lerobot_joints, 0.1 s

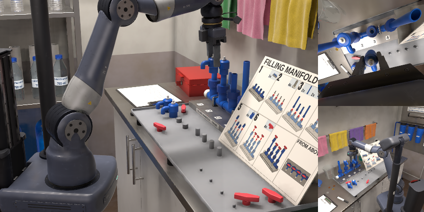R joints -39 33 48 -1 95 14, 474 326 262, 7 3 -100, 42 -91 1, 37. Torso joints 485. Base. Camera 473 -1126 580, -12 94 -31, 99 13 -1
{"j1.pos": -38.7, "j2.pos": 32.9, "j3.pos": 48.0, "j4.pos": -1.3, "j5.pos": 94.8, "j6.pos": 13.6, "grip.pos": 33, "t1.pos": 484.8, "forward.pos": 0.0, "left.pos": 0.0, "turn_left.pos": 0.0}

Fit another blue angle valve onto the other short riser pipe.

{"j1.pos": -36.3, "j2.pos": 40.3, "j3.pos": 34.2, "j4.pos": -0.8, "j5.pos": 101.0, "j6.pos": 11.2, "grip.pos": 24, "t1.pos": 484.8, "forward.pos": 0.0, "left.pos": 0.0, "turn_left.pos": 0.0}
